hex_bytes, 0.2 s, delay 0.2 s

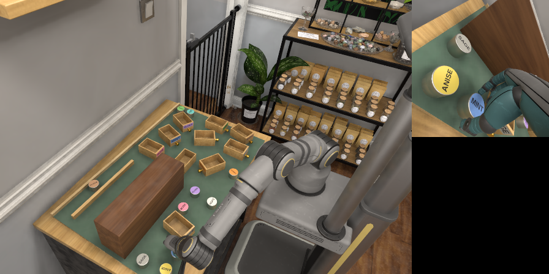R -31 906 447, 15 97 17, -75 0 66, 32, tips 13 9 105, 13 70 105, 5 37 62. Base. Camera 939, 5 68 74, 100 -7 0

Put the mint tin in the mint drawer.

800800800800800800B2280080D8008007E5800800800800800800800
